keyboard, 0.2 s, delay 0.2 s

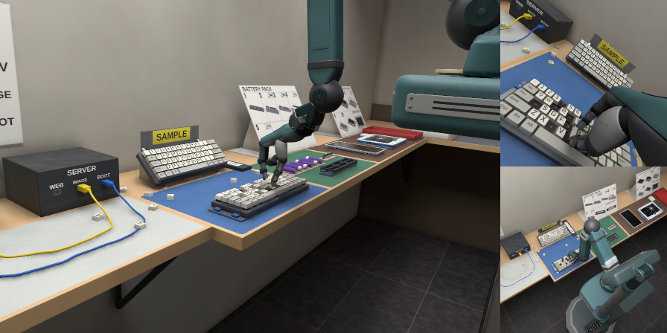R 63 246 874, -6 100 -6, -76 0 65, 4, tips 15 33 125, 16 60 126, 6 44 72. Camera 1138, 1 25 97, 100 -6 0

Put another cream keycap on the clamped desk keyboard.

> a2 f9 i1 q2 l1 x4
